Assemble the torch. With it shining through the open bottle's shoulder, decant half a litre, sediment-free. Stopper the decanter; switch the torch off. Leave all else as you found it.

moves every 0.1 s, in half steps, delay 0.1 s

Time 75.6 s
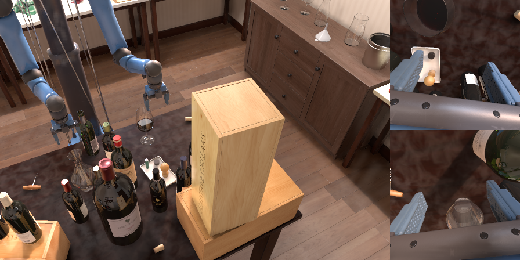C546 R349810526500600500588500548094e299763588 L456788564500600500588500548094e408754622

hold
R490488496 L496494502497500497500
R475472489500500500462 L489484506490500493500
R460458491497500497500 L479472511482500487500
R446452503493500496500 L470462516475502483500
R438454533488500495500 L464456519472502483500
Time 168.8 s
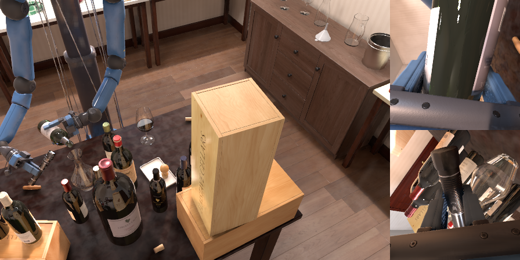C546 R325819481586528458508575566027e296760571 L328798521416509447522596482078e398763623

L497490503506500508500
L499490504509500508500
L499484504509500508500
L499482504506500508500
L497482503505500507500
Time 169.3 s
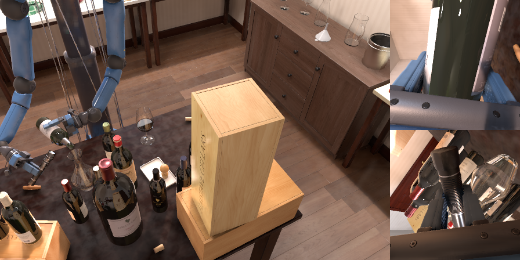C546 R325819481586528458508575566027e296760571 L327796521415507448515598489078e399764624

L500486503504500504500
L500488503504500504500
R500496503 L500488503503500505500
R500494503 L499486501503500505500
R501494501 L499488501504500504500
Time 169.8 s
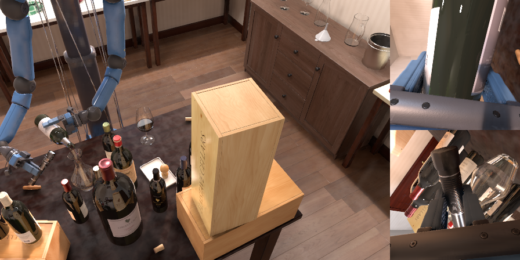C546 R325819481586528458508575566027e296760571 L327794522415505448510599493078e399764625

R500494500499500499500 L500488503503500503500
L500490503503500503500
R500496503 L501492501
R500496503 L501492501502500504500
L500490503
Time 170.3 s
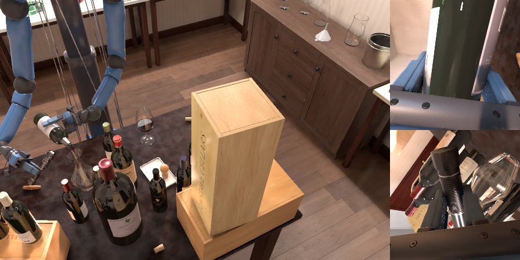C546 R325818480586528457508575566027e296760571 L327792522415504448507600496078e399764625

R501494501 L500490503501500501500
L500492503501500501500
R500496503 L501492501503500503500
hold
hold
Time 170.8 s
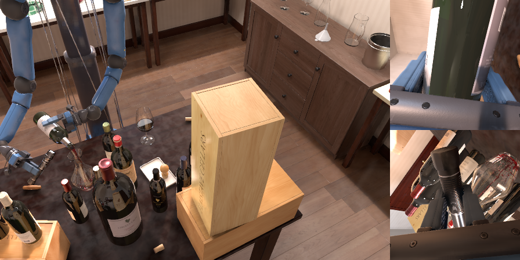C546 R325817480586528457508575566027e296761571 L327791522415503448505600498078e399764625

L500494503
hold
hold
L500494503
L500494503500500503500
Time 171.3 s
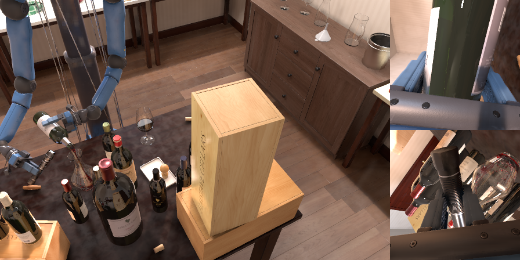C546 R325817480586528457508575566027e296761571 L327791522415503448505600498078e399764625

hold
hold
L500494500
R501496501
L500494503
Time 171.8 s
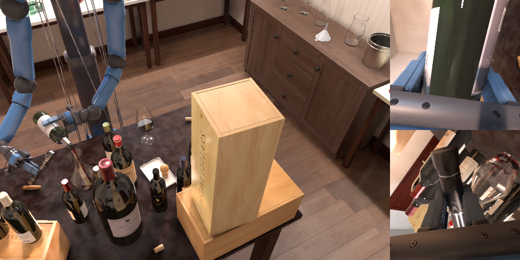C546 R325817480586528457508575566027e296761571 L327790522415502448504600498078e399764625

L500494503501500501500
hold
L500494503
hold
hold
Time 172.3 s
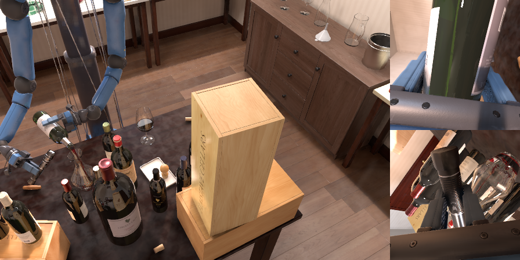C546 R325817480586528457508575566027e296761571 L327790522415502448503600499078e399764625

L500494500
R500496503
L500494503501500501500
hold
L500494503
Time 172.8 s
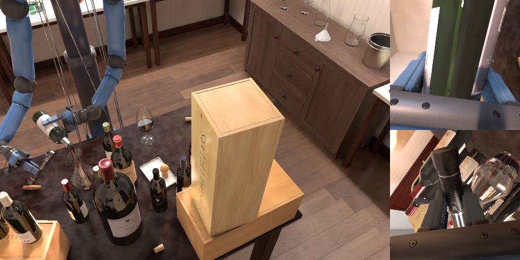C546 R325817480586528457508575566027e296761572 L327790522415502448503600500078e399764625

hold
hold
hold
hold
L500494503
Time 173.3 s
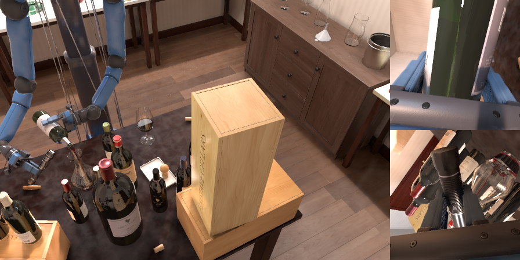C546 R325817480586528457508575566027e296761572 L327790522415502448503600500078e399764625

L500494503501500501500
hold
L501494501
hold
R500496500
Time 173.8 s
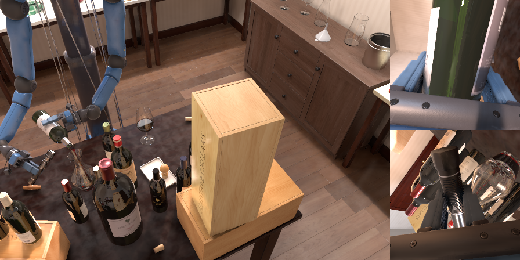C546 R325817481586528457508575566027e296761571 L327789522414502448502600501078e399764626

L499494501
R500496503 L499494501500500503500
hold
hold
L500494503
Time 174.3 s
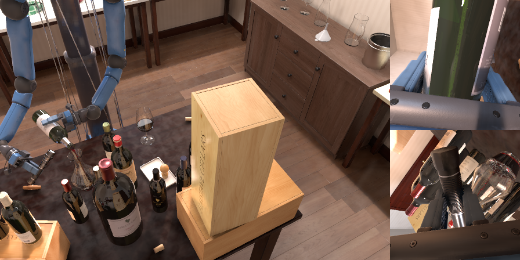C546 R325817480586528457508575566027e296761572 L327789522414502448501600501078e399764625

hold
hold
hold
L501494501501500501500
hold
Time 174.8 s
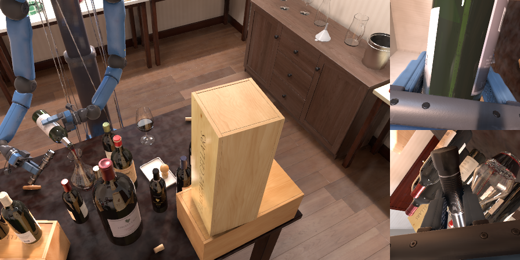C546 R325817480586528457508575566027e296761572 L327789522414502448501600501078e399764625

R501496501
hold
L499494501
hold
hold
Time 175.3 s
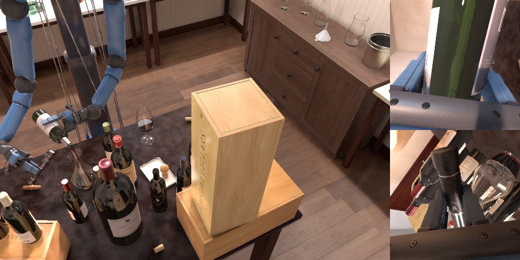C546 R325817480586528457508575566027e296761572 L327789522414502448501600501078e399764625

L500494503501500501500
hold
hold
hold
hold
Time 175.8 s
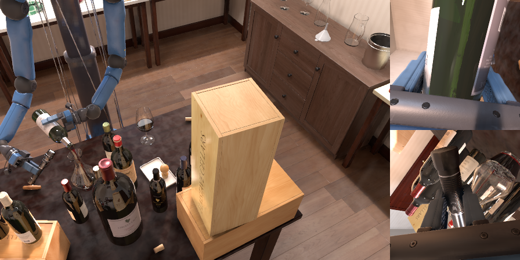C546 R325817480586528457508575566027e296761572 L327788522414501448500600502078e399764626

L501494501
hold
hold
hold
hold
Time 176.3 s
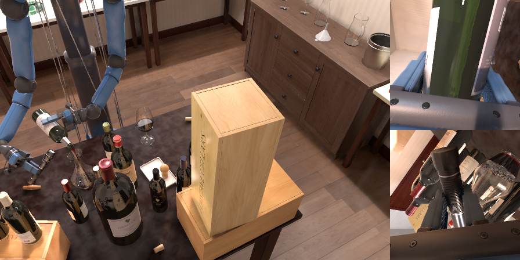C546 R325817480586528457508575566027e296761572 L327788522414501448500600502078e399764626

R500496503
R500494503
hold
hold
hold
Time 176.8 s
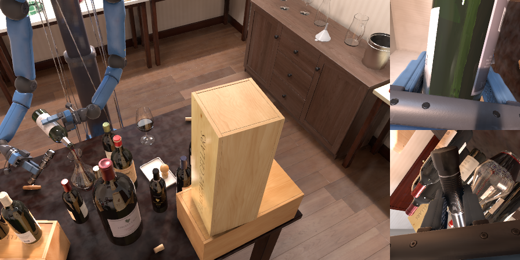C546 R325816480586528457508575566027e296761572 L327788522414501448500600502078e399764626

hold
R499498501 L500498500
L500500500
R499498501
hold
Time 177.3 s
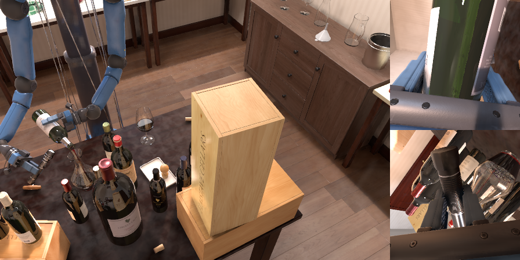C546 R325816481586528457508575566027e296761572 L327788521414501448500600502078e399764625

hold
hold
hold
L500494503
hold
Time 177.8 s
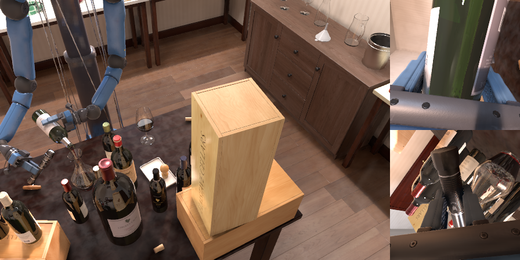C546 R325816480586528457508575566027e296761572 L327788521414501448500600502078e399764625

hold
hold
L501494501501500501500
hold
hold
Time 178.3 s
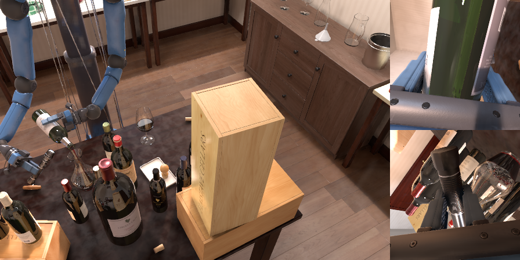C546 R325816480586528457508575566027e296761572 L327788521414501448500600503078e399764626

hold
R501496501 L499494501
L499494501500500503500
hold
hold
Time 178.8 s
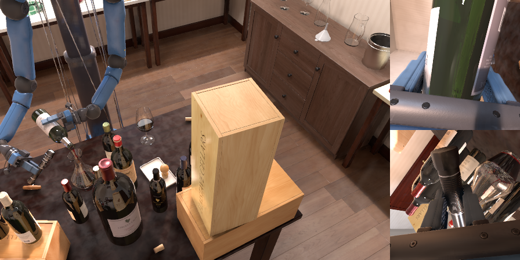C546 R325816480586528457508575566027e296761572 L327788521414501448499600503078e399764625

L501494501
R499496501
L500494503
L500494503501500501500
hold
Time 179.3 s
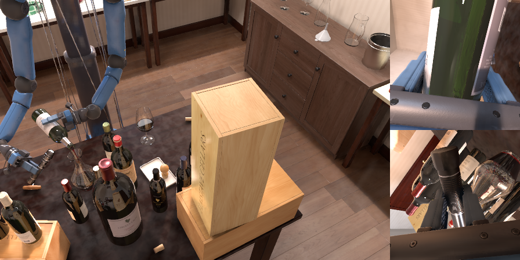C546 R325816480586528457508575566027e296761572 L327787521414501448499600503078e399764626

hold
hold
hold
L499494501
R501496501
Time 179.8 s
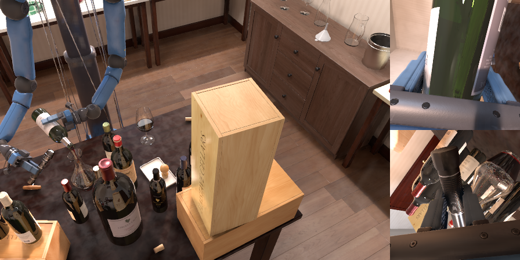C546 R325816480586528457508575566027e296761572 L327787521414501448498600504078e399764626

L501494501501500501500
hold
hold
L499496501
L499494501
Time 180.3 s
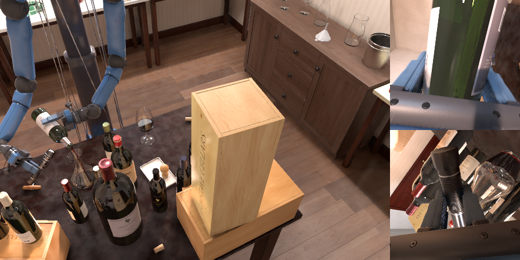C546 R325816480586528457508575566027e296761572 L327787521414500448498600504078e399764626

hold
hold
hold
hold
R500496500501502501500 L503496503501502501500
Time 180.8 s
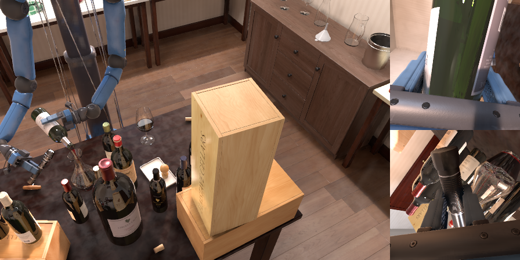C546 R325816480586528457508575566027e296761572 L327786521414500448498600505078e399764626

R500494500
hold
hold
L500494500
L500494500501500501500
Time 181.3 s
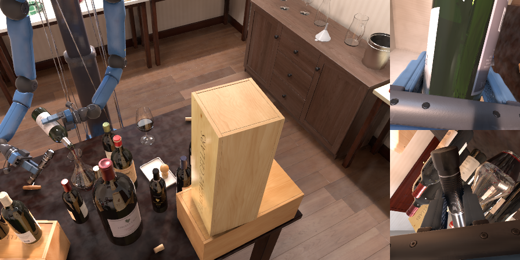C546 R325815480586529457508575566027e297761573 L327786521414500449497600505078e399764625

R501496501
L500494503
hold
L500494503500500503500
R499496501
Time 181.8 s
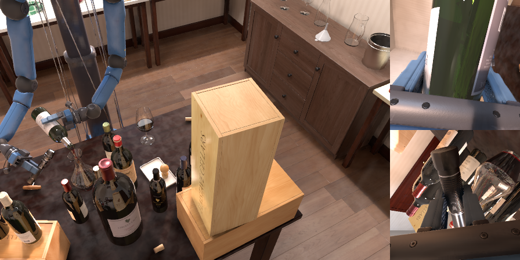C546 R325815480586529457508575566027e297761573 L327786521414500449497600506078e399764626

hold
L500494500
L501494501501500501500
R501496501 L501494501
hold
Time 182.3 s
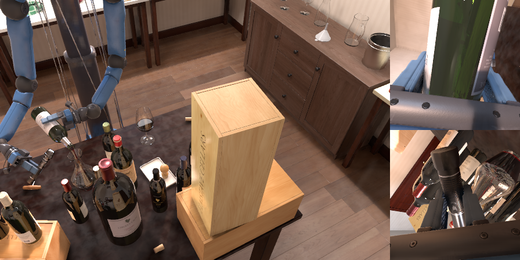C546 R325815480586529457508575566027e297761573 L327785521414499449495600507078e399764626

hold
L500494500
hold
hold
hold
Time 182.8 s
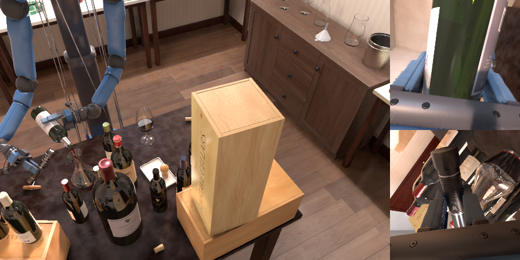C546 R325815480586529457508575566027e297761573 L327785521414499449495600507078e399764625

hold
R500496503 L500494503501500501500
R500494503500500497500 L500494503503498503500
L500494503
R500496500 L500494503
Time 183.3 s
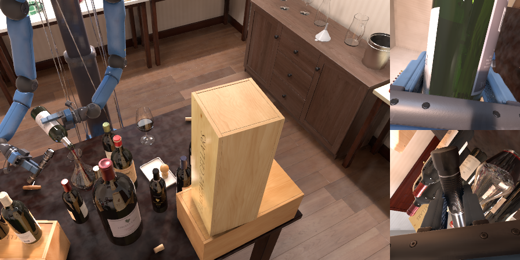C546 R325814480586528457509574566027e297761573 L327785521414499448494599508078e399764626

hold
L501494501501500501500
hold
L500494500
hold
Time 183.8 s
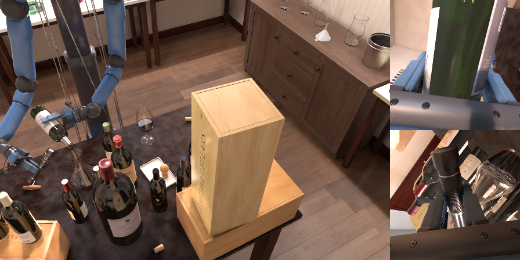C546 R325814480586528457509574566027e297761573 L328784521414499448493599509078e399764626

R501496501
L500496503
hold
hold
hold
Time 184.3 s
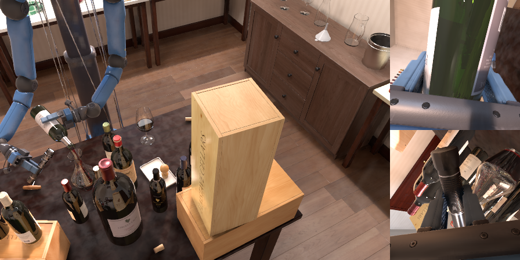C546 R325814480586528457509574566027e297761573 L327784521414499448493599509078e399764626

R499498501
hold
hold
hold
hold
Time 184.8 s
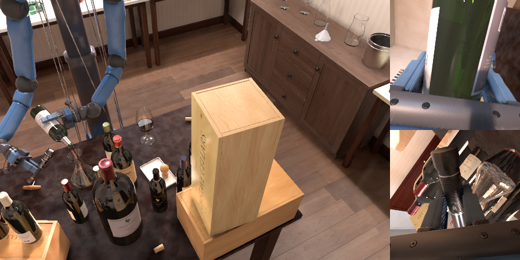C546 R325814480586528457509574566027e297761573 L327784521414499448493599509078e399764626

hold
hold
hold
hold
hold
